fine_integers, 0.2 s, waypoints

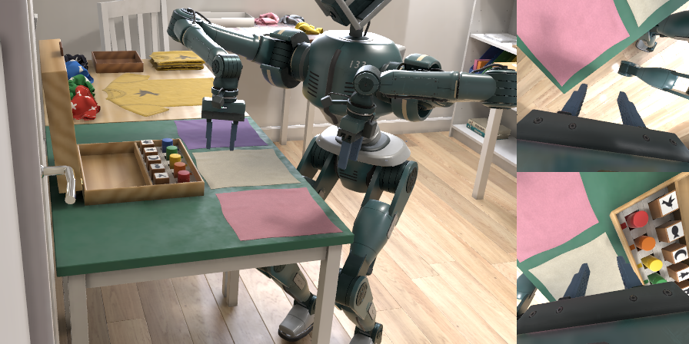R 434 -158 868, 11 3 -99, 63 -78 5, 50. L 345 173 895, 1 -11 -99, -100 -6 0, 56. Base. Camera 1737 826 1525, -76 -50 -41, -57 82 6
43398,-15758,86816,29482,10411,1742,5022,34467,17307,89511,22309,-21016,1241,5570,0,0,0

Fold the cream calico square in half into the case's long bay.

41726,-14933,86715,28786,12780,1584,5022,34239,16087,89033,22128,-21099,1375,5570,0,-29,5
